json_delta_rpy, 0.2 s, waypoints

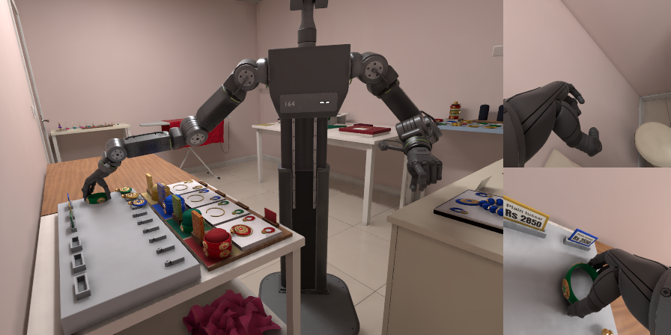R 200 -789 15, 0 0 -100, 9 -100 0, 72, tips 13 -3 104, 18 83 105, 3 82 105, -10 79 102, -23 81 89. L 454 231 124, 37 -6 -93, -91 16 -37, 32, tips 13 -9 91, 13 -70 92, 6 -37 62, -8 -34 55, -18 -33 49. Base. Camera 1123 -86 378, -96 -12 -27, -11 99 -5

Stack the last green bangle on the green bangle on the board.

{"right": {"position": {"x": 0.3, "y": -0.4, "z": -0.5}, "rotation": {"roll": 0.1, "pitch": 0.0, "yaw": 0.2}, "grip": 0.68, "thumb": {"thumb_x": 0.0, "thumb_y": 19.0, "thumb_z": 0.0}, "index": {"index_x": 0.0, "index_y": -9.0, "index_z": 1.0}, "middle": {"middle_x": 0.0, "middle_y": -2.0, "middle_z": 0.0}, "ring": {"ring_x": 0.0, "ring_y": -2.1, "ring_z": 0.0}, "little": {"little_x": 0.1, "little_y": -3.5, "little_z": 1.4}}, "left": {"position": {"x": 0.0, "y": -0.4, "z": 0.1}, "rotation": {"roll": -0.1, "pitch": 0.4, "yaw": -0.2}, "thumb": {"thumb_x": -0.1, "thumb_y": 0.0, "thumb_z": 0.6}, "index": {"index_x": 0.0, "index_y": -0.1, "index_z": 0.0}, "middle": {"middle_x": 0.0, "middle_y": 0.0, "middle_z": 0.1}, "ring": {"ring_x": 0.0, "ring_y": -0.5, "ring_z": -0.4}, "little": {"little_x": 0.1, "little_y": 0.0, "little_z": 0.0}}, "base": {"forward": 0.0, "left": 0.1, "turn_left": 0.1}}
